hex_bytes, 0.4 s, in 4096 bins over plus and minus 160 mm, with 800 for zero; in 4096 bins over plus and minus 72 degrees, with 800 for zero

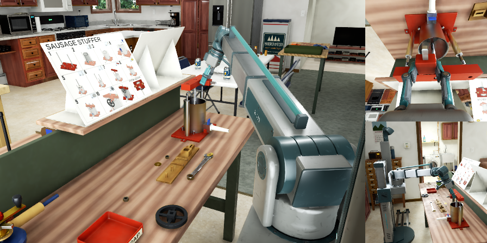R 106 343 1394, -35 92 16, -44 0 -90, 40. Base. Camera 603, 0 37 93, 100 0 0

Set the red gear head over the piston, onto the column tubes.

82A803874800800800B04800800800
